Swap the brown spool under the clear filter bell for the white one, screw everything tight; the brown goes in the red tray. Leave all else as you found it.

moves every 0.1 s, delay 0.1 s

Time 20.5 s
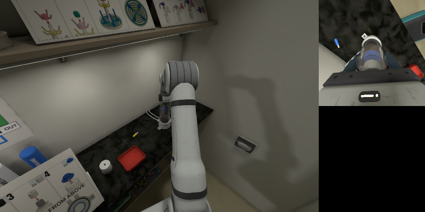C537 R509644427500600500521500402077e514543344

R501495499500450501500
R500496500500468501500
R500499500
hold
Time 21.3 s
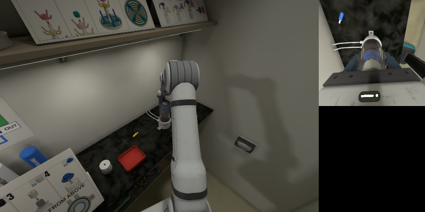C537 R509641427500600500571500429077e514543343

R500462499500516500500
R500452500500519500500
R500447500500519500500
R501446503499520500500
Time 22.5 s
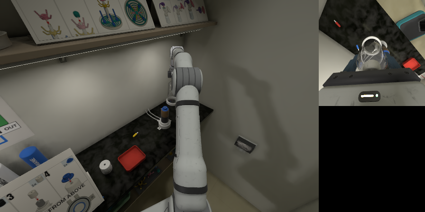C537 R526614445500600499498499400077e521551351

R536540495501519499500
R534541489500520499500
R530543487500520500500
R524546489500520500500
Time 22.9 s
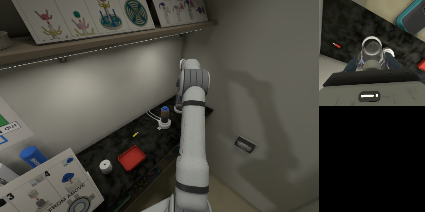C537 R541631443500600500469500405077e528553353

R517545491500520500500
R509537494500520500500
R503527498500518500500
R500517499500511500500
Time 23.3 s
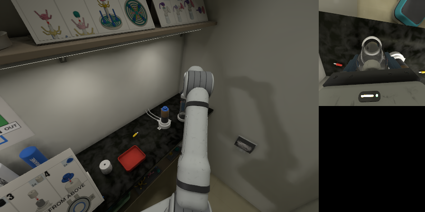C537 R547649439500600500443500418077e532555354

R500511500500504500521
hold
hold
hold
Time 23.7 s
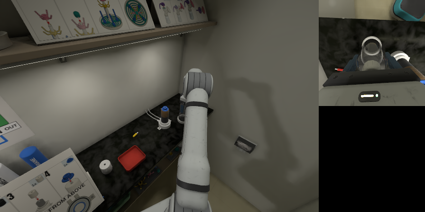C537 R547653439500600500437500422084e532557355

hold
hold
hold
hold
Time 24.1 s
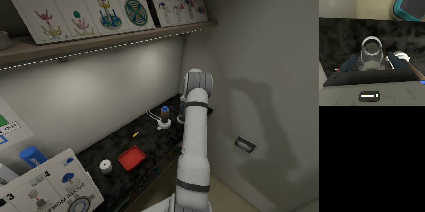C537 R547653439500600500438500422098e532557355

R500490500500508500500
R500478500500516500500
R500464500500520500500
R498456499500520500500
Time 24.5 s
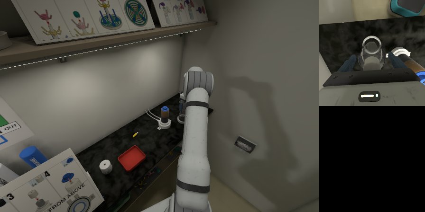C537 R547647439500600500427500432098e532556354

R492458497499520500500
R483466494499519500460
R469480490500519500460
R457490485500520500460
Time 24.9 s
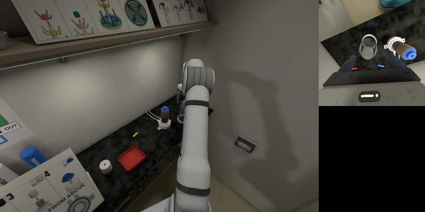C537 R542631438500600500410500456098e529550350

R450499482500520500500
R449505482499520500460
R451511484499520500462
R456514485500520501500
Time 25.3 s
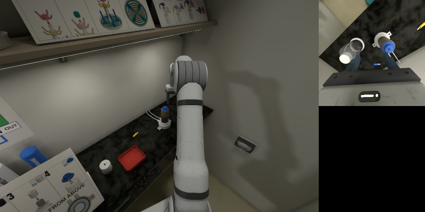C537 R521631431501600500401501484066e520543344

R469516489500520501500
R482516493500520500500
R492515498500519500500
R498511499500518501500
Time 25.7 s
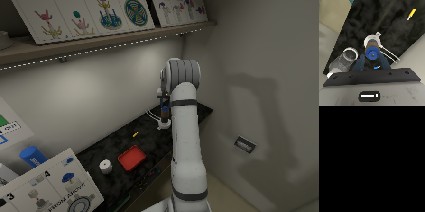C537 R509638427501600500401501513042e514542342

R501505500500512501500
R501502500
hold
R500500500500500500476
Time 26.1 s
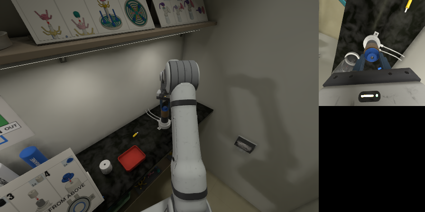C537 R509641427500600500404500527042e514543343

hold
hold
hold
hold
